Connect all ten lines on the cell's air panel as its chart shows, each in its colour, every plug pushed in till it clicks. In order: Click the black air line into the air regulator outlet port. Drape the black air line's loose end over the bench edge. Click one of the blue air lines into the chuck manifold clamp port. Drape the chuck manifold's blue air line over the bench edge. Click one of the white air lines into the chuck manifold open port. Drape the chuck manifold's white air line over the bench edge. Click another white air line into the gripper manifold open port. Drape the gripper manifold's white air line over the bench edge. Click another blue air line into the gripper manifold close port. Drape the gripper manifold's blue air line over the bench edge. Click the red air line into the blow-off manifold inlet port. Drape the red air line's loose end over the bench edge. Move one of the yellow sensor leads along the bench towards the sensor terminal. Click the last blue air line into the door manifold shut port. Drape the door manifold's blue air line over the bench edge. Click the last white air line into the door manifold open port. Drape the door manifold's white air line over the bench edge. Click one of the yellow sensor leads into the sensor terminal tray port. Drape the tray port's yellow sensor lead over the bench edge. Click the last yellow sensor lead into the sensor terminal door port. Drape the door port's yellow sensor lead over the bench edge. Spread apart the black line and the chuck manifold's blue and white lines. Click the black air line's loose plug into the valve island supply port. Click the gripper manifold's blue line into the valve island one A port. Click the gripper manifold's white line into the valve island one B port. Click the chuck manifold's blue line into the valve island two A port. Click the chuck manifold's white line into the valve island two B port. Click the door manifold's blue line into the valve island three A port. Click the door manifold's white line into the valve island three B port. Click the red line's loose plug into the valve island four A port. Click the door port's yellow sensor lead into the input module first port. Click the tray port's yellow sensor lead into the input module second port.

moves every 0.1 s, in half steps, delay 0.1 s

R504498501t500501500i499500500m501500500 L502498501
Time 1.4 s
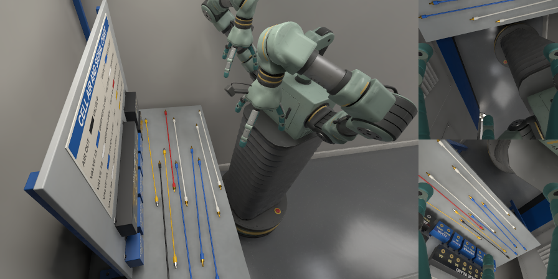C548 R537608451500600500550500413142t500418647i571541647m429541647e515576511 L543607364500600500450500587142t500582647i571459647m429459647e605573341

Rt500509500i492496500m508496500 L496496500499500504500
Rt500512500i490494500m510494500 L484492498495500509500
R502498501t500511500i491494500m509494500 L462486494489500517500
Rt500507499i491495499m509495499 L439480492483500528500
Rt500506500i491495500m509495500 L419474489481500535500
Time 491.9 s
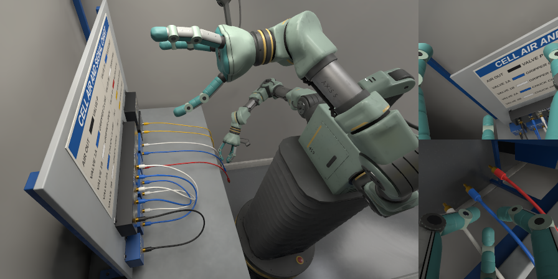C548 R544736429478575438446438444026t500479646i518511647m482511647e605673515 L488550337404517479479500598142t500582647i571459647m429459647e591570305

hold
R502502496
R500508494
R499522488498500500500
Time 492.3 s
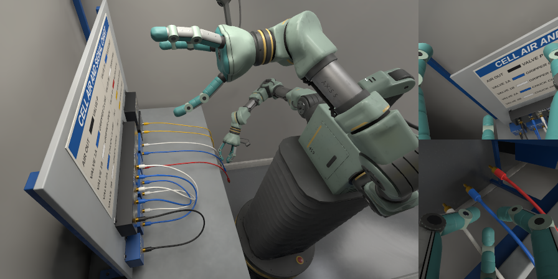C548 R544737429478575438446438444026t500479646i518511647m482511647e605674514 L488550337404517479479500598142t500582647i571459647m429459647e591570305

R497530484
R499538480496500498500
R499538480
R499532482498500498500
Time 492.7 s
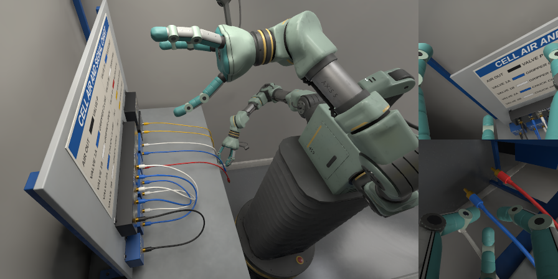C548 R543743426479574437445437445026t500479646i518511647m482511647e605681511 L488550337404517479479500598142t500582647i571459647m429459647e591570305

R499522486
hold
hold
hold
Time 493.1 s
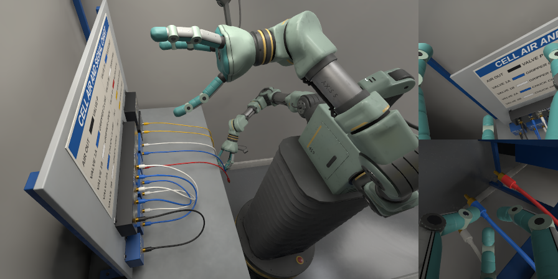C548 R543746425479574436445437445026t500479646i518511647m482511647e605684509 L488550337404517479479500598142t500582647i571459647m429459647e591570305

Rt500503500i497498500m504498500
Rt500504500i496497500
Rt500504500i496497500m505497500
Rt500504500i496497500m505497500
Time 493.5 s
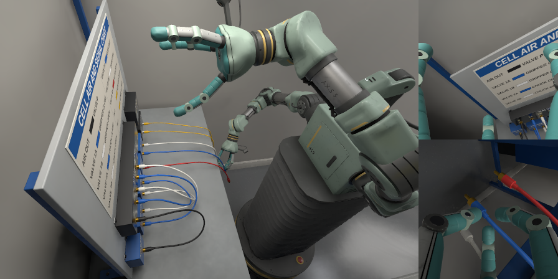C548 R543746425479574436445437445018t500483646i515509647m485509647e605684509 L488550338404517479479500598142t500582647i571459647m429459647e591570305

Rt500504500i495497500m505497500
Rt500504501i495497500m505497500
Rt500504501i495497500m505497500
Rt500505500i495497500m505497500
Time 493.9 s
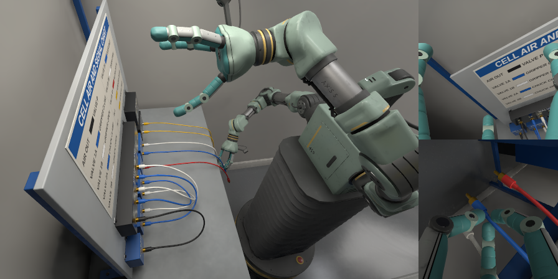C548 R543746425479574436445437445008t500488647i511506647m490506648e605684509 L488550337404517479479500598142t500582647i571459647m429459647e591570305

Rt500506499i494497499m506497499
Rt500506500i493497499m507496499
Rt500505500i492497498m508496498
Rt500506499i496499498m504499498
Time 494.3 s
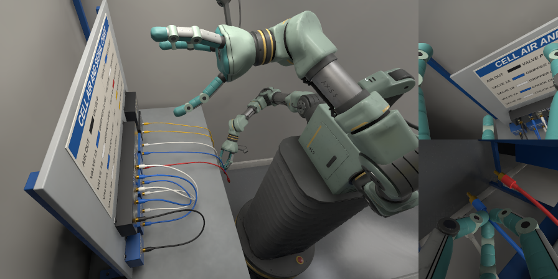C548 R543746425479574436445437445003t500492648i510504649m491504649e605684509 L488550337404517479479500598142t500582647i571459647m429459647e591570305

Ri493497497m507497497
Rt500518489i475487483m525486483
Rt500530478i461478464m539478464
Rt500537467i454474446m546474445
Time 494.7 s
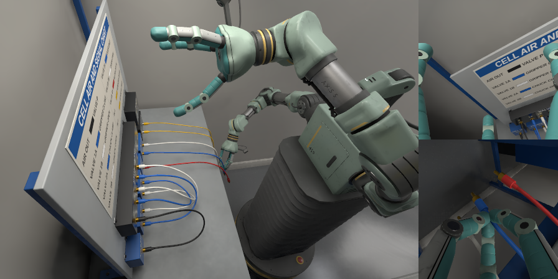C548 R543746425479574436445437445000t500495647i507503648m492504649e605684509 L488550337404517479479500598142t500582647i571459647m429459647e591570305

hold
Rt500536468m543477448
R502498498t500535469
hold
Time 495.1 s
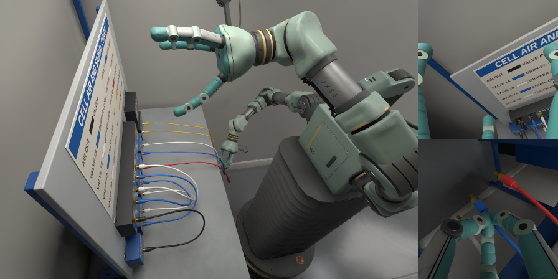C548 R543746425479574436445437445000t500496646i506504648m495503648e605684509 L488550337404517479479500598142t500582647i571459647m429459647e591570305

R504490498
R504478500502498502500
R504458500506494504500i457474447
R504438500508490508500e485468513
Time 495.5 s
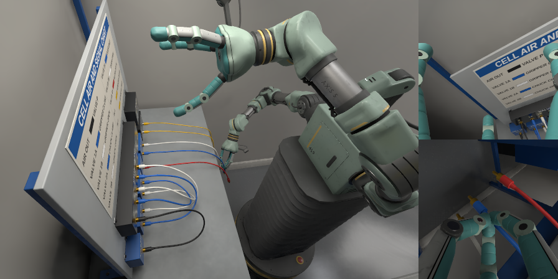C548 R543744425479575437446437444000t500497646i506505648m495503648e604682510 L488550338404517479479500598142t500582647i571459647m429459647e591570305

R504418496509484512500e479458515
R502406494511480514500
R496398490513474519500
R491398486515470523500
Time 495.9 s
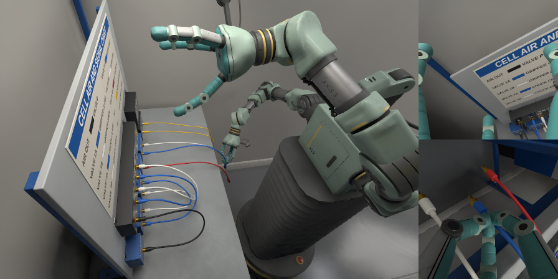C548 R543729424480577440458438434000t500497646i506505648m494503648e600674513 L488550338404517479479500598142t500582647i571459647m429459647e591570305

R487400483515468527500
R483402481515466529500
R483402481515464529500
R483402481515462529500
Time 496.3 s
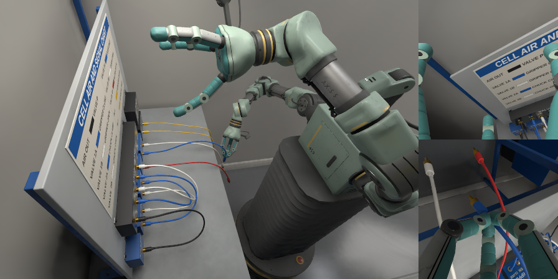C548 R540712421479579443483439422000t500497646i506505648m494503648e593668513 L488550337404517479479500598142t500582647i571459647m429459647e591570305

R481404481517464529500
R479410479517466529500t500534470
R473416477519468529500
R469426477521470531500
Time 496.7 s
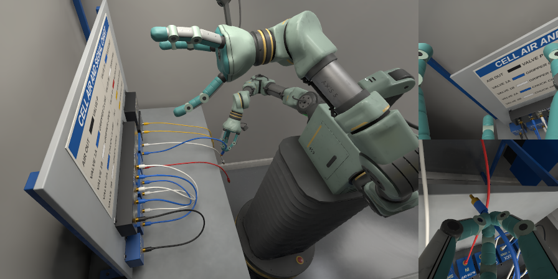C548 R536697418477581446510447416000t500497646i505505648m494503648e583665509 L488550337404517479479500598142t500582647i571459647m429459647e591570305

R463434476525474531500
R459440474527476533500
R457444474529478533500e422496443
R455446474529478533500
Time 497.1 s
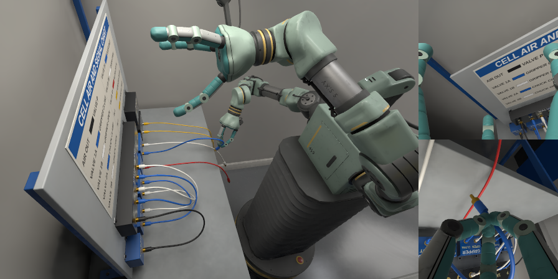C548 R529686415468583455532465412000t500497646i505505648m494503648e571664501 L488550337404517479479500598142t500582647i571459647m429459647e591570305

R457446474529478533500
R457446474527480533500
R457446474527480533500
R457446474529480533500
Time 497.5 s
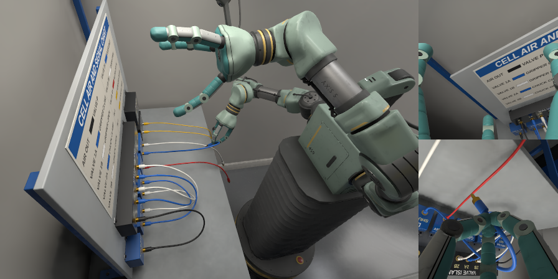C548 R520678411457583464548487413000t500497646i505505648m494503648e560661492 L488550337404517479479500598142t500582647i571459647m429459647e591570305

R457446474529478533500
R457446472529478533500
R457448474529478533500
R457448474529478533500e462488448
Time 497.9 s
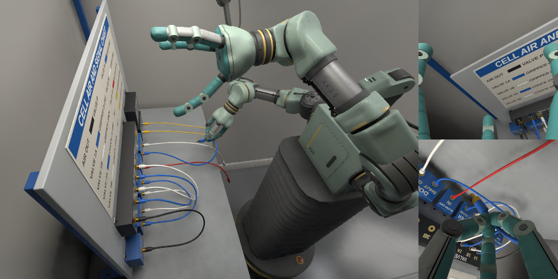C548 R512669407445579472559512420000t500497646i505505648m494503648e551656484 L488550337404517479479500598142t500582647i571459647m429459647e591569305

R457448474529478531500e466492453
R457448474527478531500e470496451
R457450472529478531500e472500453
R455458472529478531500
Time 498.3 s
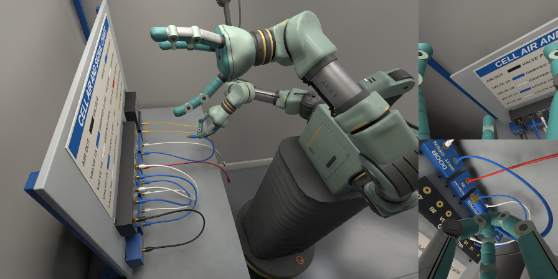C548 R503660403435572476564537433000t500497646i505506648m494503648e546654476 L488550338404517479479500598142t500582647i571459647m429459647e591569305

R453468468531476527500
R449478464533476523500
R450490460535476522500
R448498458535476520500
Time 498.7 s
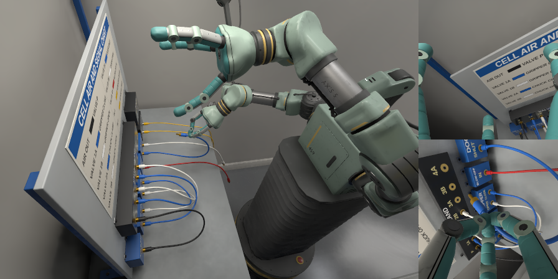C548 R494656397428566480566558452000t500497645i505505648m494503648e542655467 L488550337404517479479500598142t500582647i571459647m429459647e591569305

R448504458537474518500e485532435
R446506456537474518500
R446506456537474518500
R446506458537476518500
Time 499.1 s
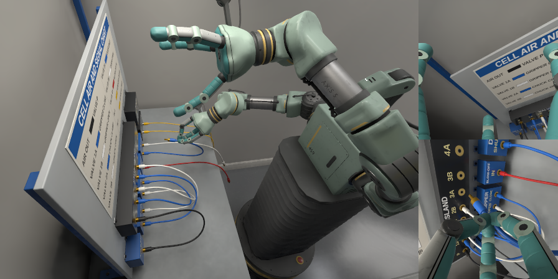C548 R484657390424563483565572477000t500497645i505506648m494503648e539660456 L488550337404518479479500598142t500582647i571459647m429459647e591569305

R448508460535476518500
R449512464531478515500
R451520470527480515500
R455526476521482513500
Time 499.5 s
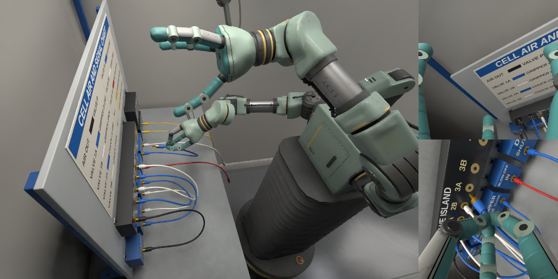C548 R474660383421559484560580500000t500498645i505506648m494503648e538661450 L488550337404517479479500598142t500582647i571459647m429459647e591569305

R461530484516486511500
R466530491510490506500
R476526495506494504500
R486518495502496504500
